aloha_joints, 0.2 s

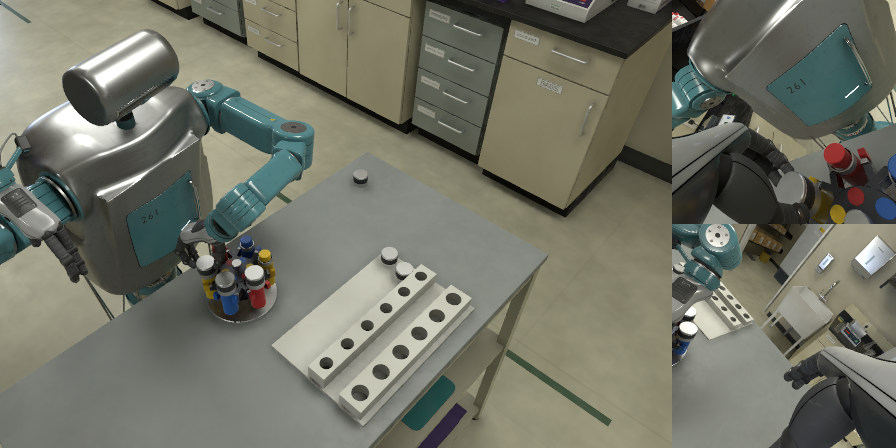R joints 143 77 -58 131 115 -116 61, 299 -314 322, 0 0 -100, 100 -1 0, 96, tips 15 -12 123, 21 106 124, 4 106 125. L joints 105 -2 -78 75 128 -95 -79, 378 -82 142, -1 -3 -100, 95 31 -2, 32, tips 16 -24 124, 22 -72 126, 4 -70 125. Torso joints 208. Base. Camera 1035 -568 1016, -40 59 -70, 83 56 1
[1.841, -0.039, -1.361, 1.311, 2.226, -1.663, -1.378, 0.33, 0.016, -0.024, 0.124, 0.022, -0.072, 0.126, 0.004, -0.070, 0.125, 2.498, 1.345, -1.013, 2.294, 2.014, -2.017, 1.058, 1.00, 0.015, -0.012, 0.123, 0.021, 0.106, 0.124, 0.004, 0.106, 0.125, 0.208, 0.000, 0.000, 0.000]

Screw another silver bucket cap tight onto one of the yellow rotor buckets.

[1.886, -0.097, -1.419, 1.229, 2.280, -1.735, -1.531, 0.19, 0.016, -0.029, 0.123, 0.022, -0.068, 0.125, 0.004, -0.069, 0.124, 2.497, 1.346, -1.013, 2.294, 2.014, -2.016, 1.058, 1.00, 0.015, -0.012, 0.123, 0.021, 0.106, 0.124, 0.004, 0.106, 0.125, 0.208, 0.000, 0.000, 0.000]
